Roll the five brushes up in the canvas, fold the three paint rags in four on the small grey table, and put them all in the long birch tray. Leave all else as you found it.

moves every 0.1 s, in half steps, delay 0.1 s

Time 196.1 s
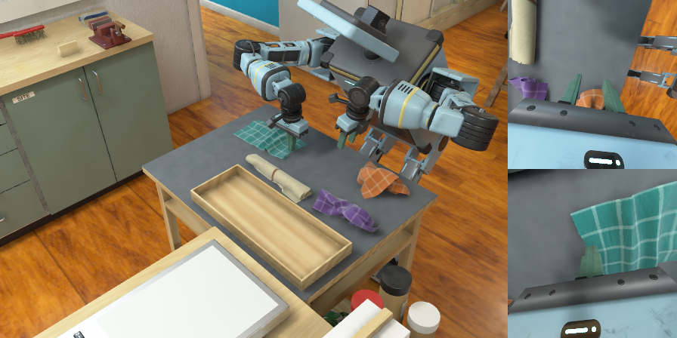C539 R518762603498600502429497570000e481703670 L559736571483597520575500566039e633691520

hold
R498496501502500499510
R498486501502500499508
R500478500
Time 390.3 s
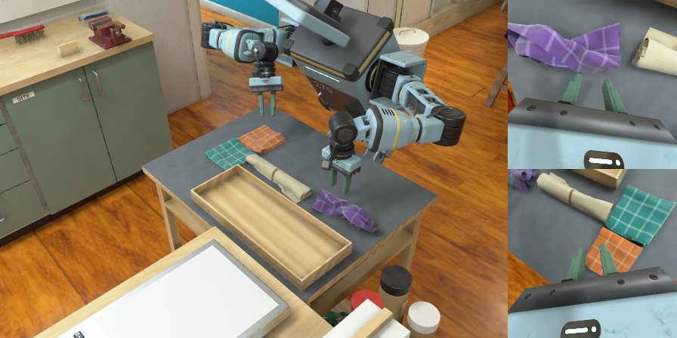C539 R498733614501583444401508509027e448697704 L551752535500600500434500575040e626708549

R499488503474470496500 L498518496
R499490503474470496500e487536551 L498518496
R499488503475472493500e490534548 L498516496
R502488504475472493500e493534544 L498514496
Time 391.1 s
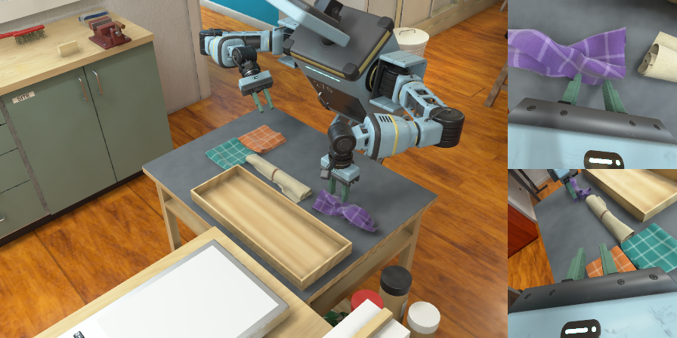C539 R498728615535557426408509463027e443712723 L551759533500600500434500575040e625709549

R500490504479476496500e501536517 L497508499
R500492504481478497500 L497510499
R500490504483480496500 L497508499
R500492504483482496500 L499506498
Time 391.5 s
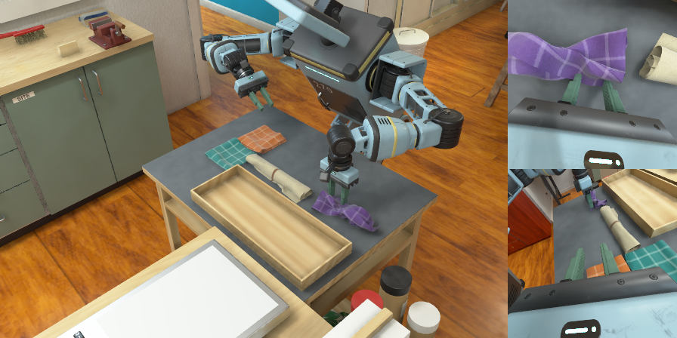C539 R498725616550545426416505446030e443720727 L550761533500600500434500575040e625709549

R500494504486484497500 L499506498
R500494504488488498500 L499506498
R499494503491490500500 L500506500
R501498502496494500500
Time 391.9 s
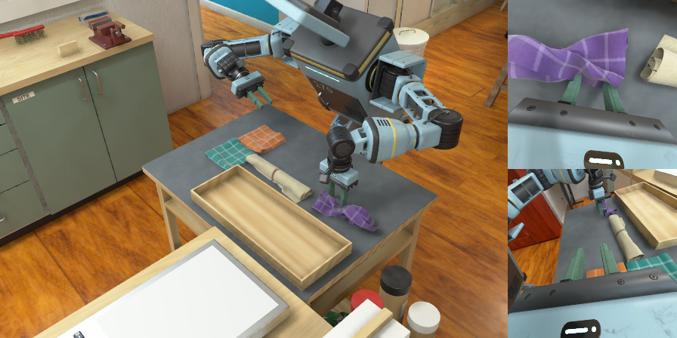C539 R498724617560536428423501436030e443727728 L550762533500600500434500575040e625710549

hold
hold
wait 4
R499502498
hold
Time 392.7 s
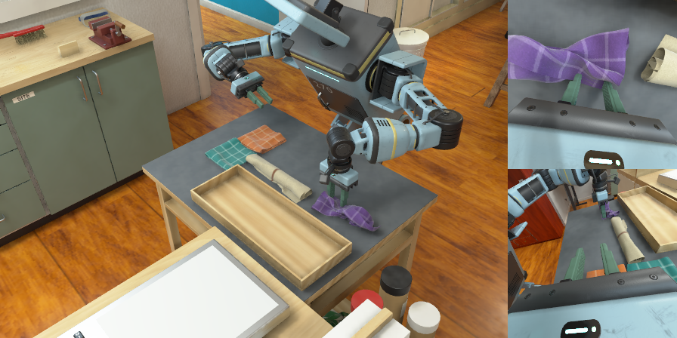C539 R498723618562534429425500434030e444728728 L550762533500600500434500575040e625710549

hold
hold
L500504500
L500506500
hold
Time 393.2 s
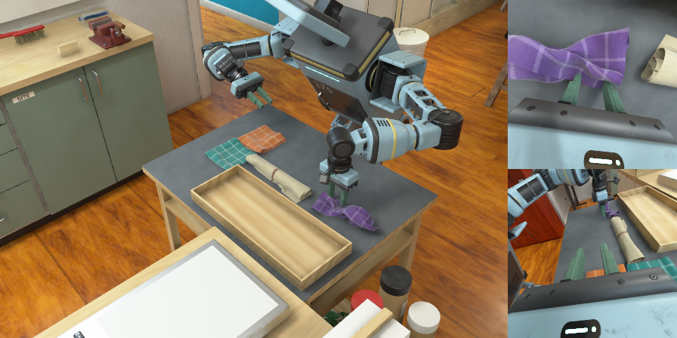C539 R498724618562534429424500434030e444728728 L550762533500600500434500575040e625710549

hold
L498506501502500499497
L497506503
R500500500 L498506505500500500497
L496506506
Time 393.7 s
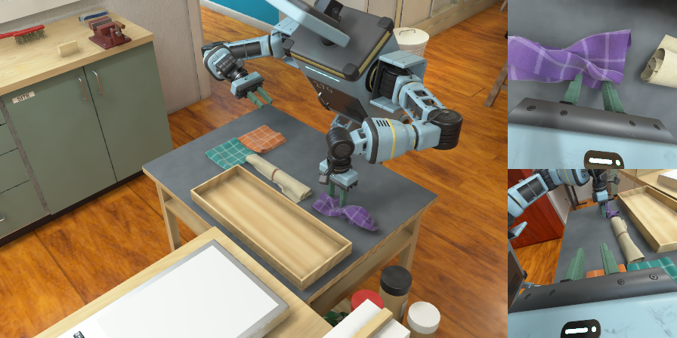C539 R498724618562534429424500434030e444728728 L550762533500600499434501575034e624710549

L495504504503500501497
L495504504
L498506505502500499497
L496506506
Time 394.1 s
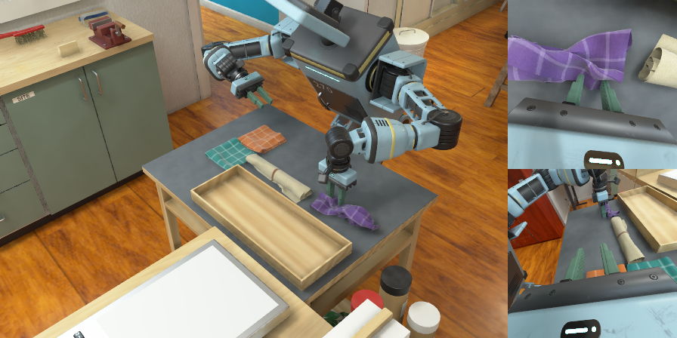C539 R498724618562534429424500434030e444728728 L549762534500600499434501575028e624710549

L496506506502500499497
hold
L498506505501500502497
L496506506
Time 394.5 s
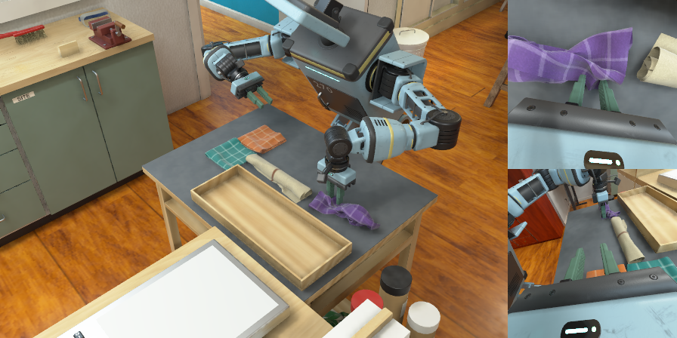C539 R498724618562534429424500434030e444728728 L549762534500600499434501575023e624710549

L496506506502500499497
L496506506
L495506504502500499497
L496506506
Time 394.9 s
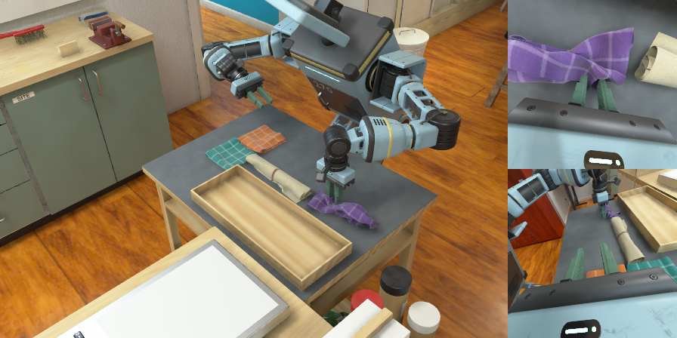C539 R498724618562534429424500434030e444728728 L548762535500600499434501575017e623710549

L496506506503502501497
L496506506
L497506503502500499497
hold
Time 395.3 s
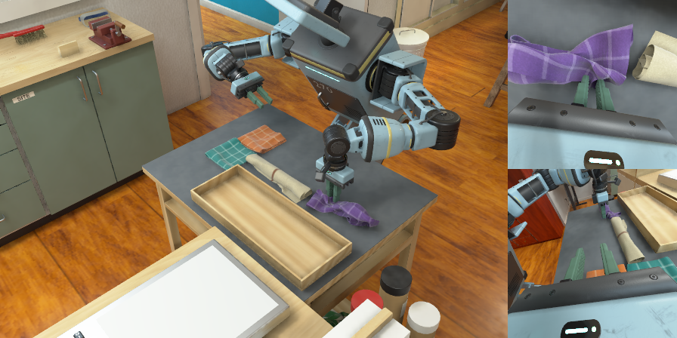C539 R498724618562534429424500434030e444728728 L547762536500600500434500575012e623710549

L498506501500500500497
hold
L499506503502500499497
hold
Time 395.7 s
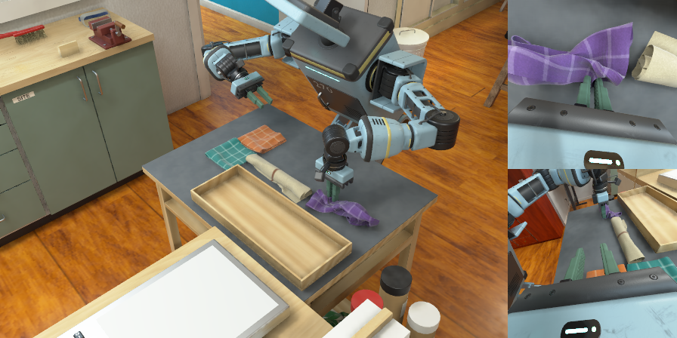C539 R498724618562534429424500434030e444728728 L547762536500600499434501575003e623710548

L500506500502500499497
L500506500
hold
L500504500501500502507
L501496502
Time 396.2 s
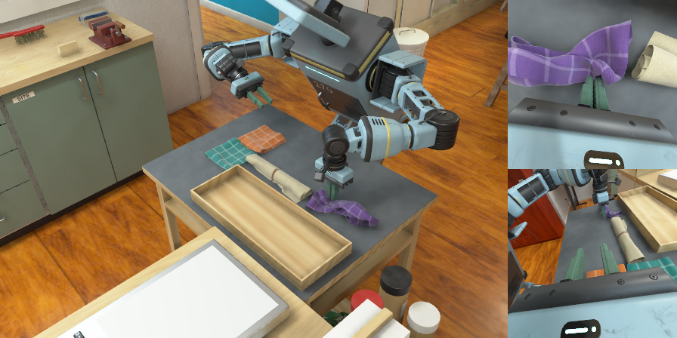C539 R498724618562534429424500434030e444728728 L547762536500600500434501575002e622710548

L503486503
L506472504
L506462504
L506456504
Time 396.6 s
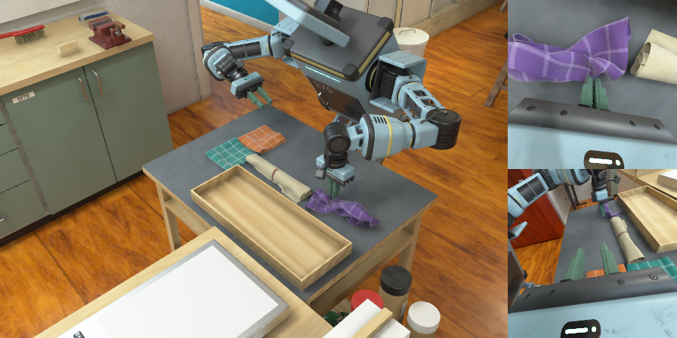C539 R498724618562534429424500434030e444728728 L548759537500600500434500575003e623709549

L508454503
L508454503499500498500
L506456504e499478503
L505456507500502500500
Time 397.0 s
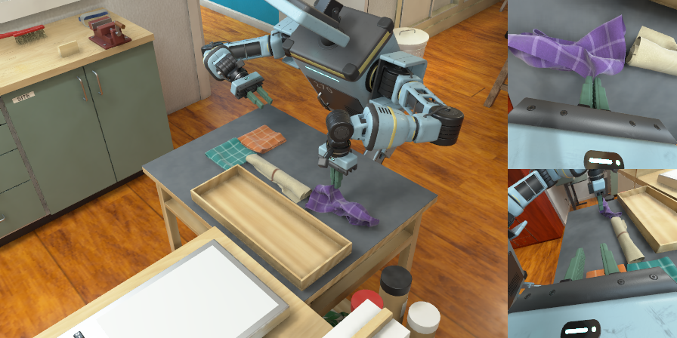C539 R498724618562534429424500434030e444728728 L549750537500600500434500575003e624707549

L505456507501506502500
L505456507501508502500
L507454506501508502500
L505454507502510504500
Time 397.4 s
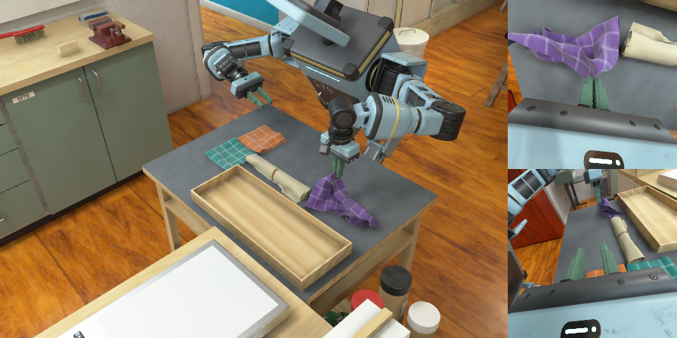C539 R498724618562534429424500434030e444728728 L551740539499600500437499577003e625703550

L503452507500512504500
L503452507500514504500
L504454509502514504500
L503454507502514504500
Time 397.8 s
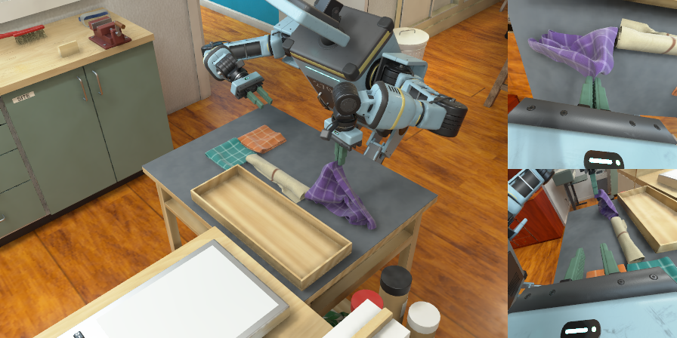C539 R498724618562534429424500434030e444728728 L552730540496600500444498583003e625700550

L503454507500514504500
L503456507500514504500
L501454508500514504500e500480504
L500456509500514504500
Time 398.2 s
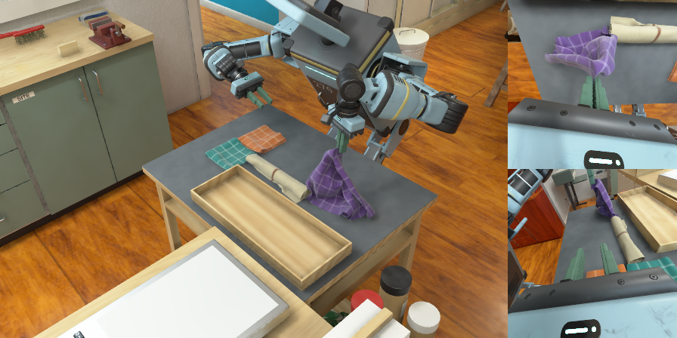C539 R498724618562534429424500434030e444728728 L552720542493600501453496588003e625697551

L496456511501516506500
L494458511501518506500
L493456514499520507500
L491456515499520507500
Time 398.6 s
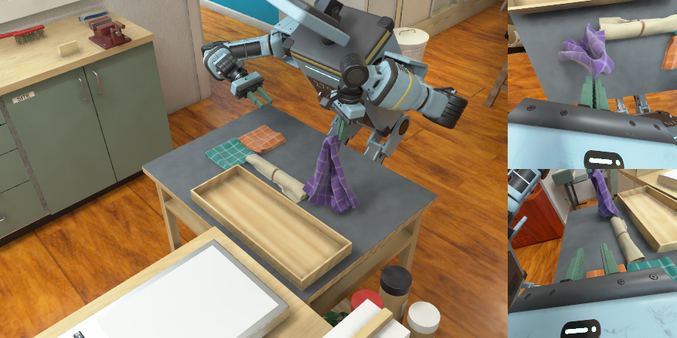C539 R498724618562534429424500434030e444728728 L552710544489599502464494593003e624694551

L490454517499520507500
L490454517499520507500
L488456518499522507500
L488458518499522507500
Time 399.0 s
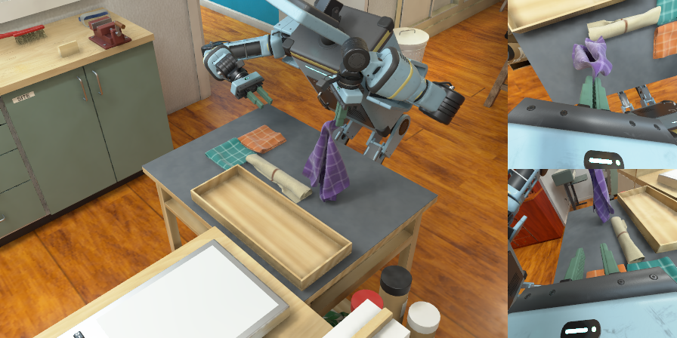C539 R498724618562534429424500434030e444728728 L550700548484599503479494598003e621690552

L488458518499522507500e486474508
L486458519499522507500
L487460521499522507500
L486464519499520507500
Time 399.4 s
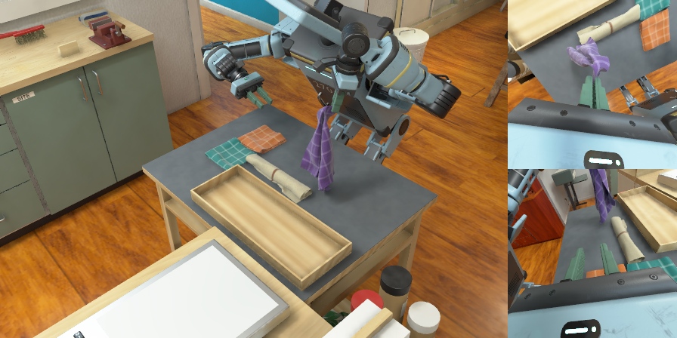C539 R498724618562534429424500434030e444728728 L546690552479598505498494600003e616684554

L486466519501520506500
L486470519501520506500
L486472519499520507500e490484507
L485478520499520507500e490484507
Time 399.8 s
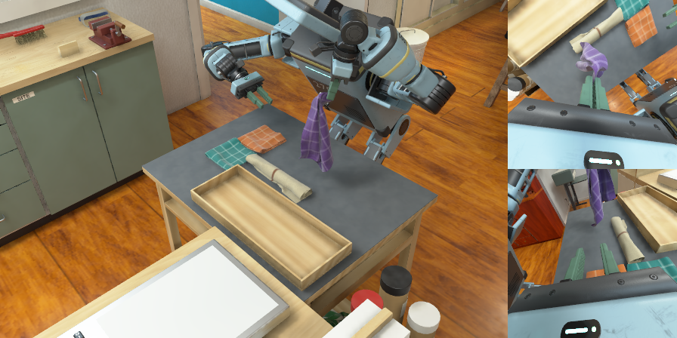C539 R498724618562534429424500434030e444728728 L544683556475597508512495599003e613682554

L484484522496518506500
L481488521494518507500
L479488522494520507500
L478488525496520506500
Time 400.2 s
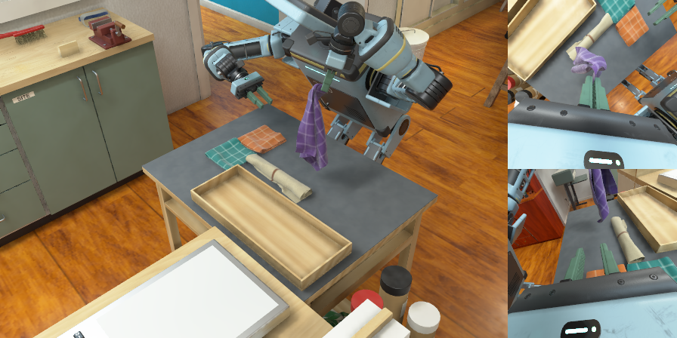C539 R498724618562534429424500434030e444728728 L540679560472596509526499597003e611680556

L479488527496520506500
L479488527497520508500
L479488527497520508500
L477488527494520507500
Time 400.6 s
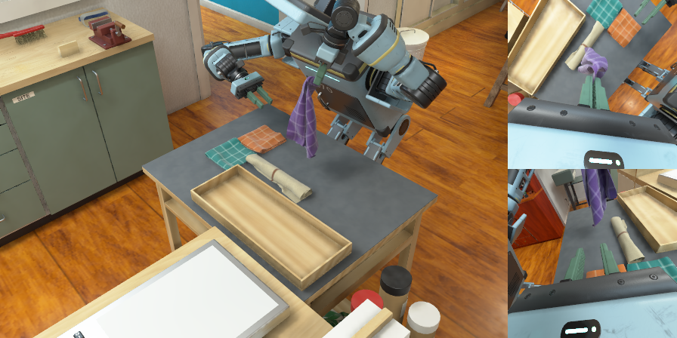C539 R498724618562534429424500434030e444728728 L535677566469594510541503591003e607678556

L477490527494518507500
L477490527496518506500
L479490527496518506500
L478492525496518506500
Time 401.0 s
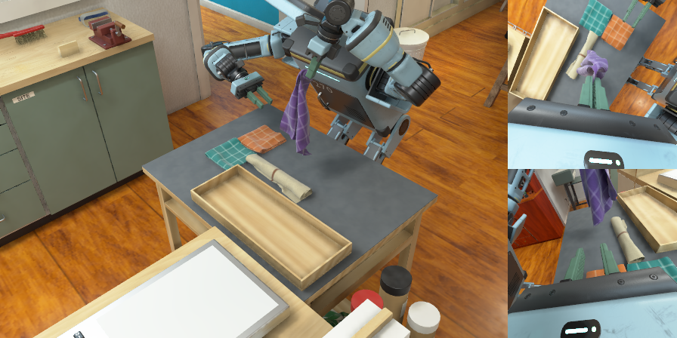C539 R498724618562534429424500434030e444728728 L530674572466593511553509584003e603677557

L478492525496518506500
L478492525496518506500
L482492523496516506500
L484492522496514506500e490490507
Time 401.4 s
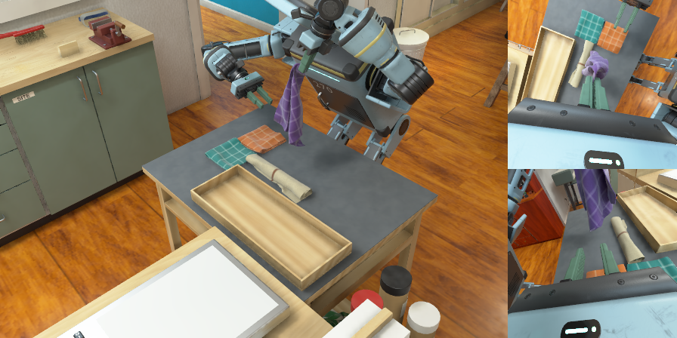C539 R498724618562534429424500434030e444728728 L526672577463592513563514576003e599676558

L483492521498514505500
L484494518497512503500
L485496515497510503500
R500500500 L489496514497510503500
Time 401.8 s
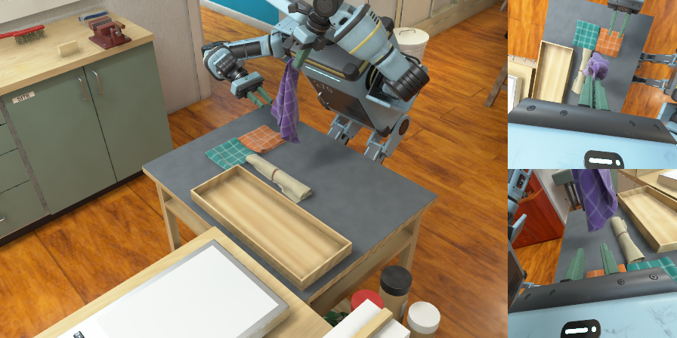C539 R498724618562534429424500434030e444728728 L521671582462591514571519568003e595674560

L492496512499508503500
L494496507
L499498503500502500500
L500500500
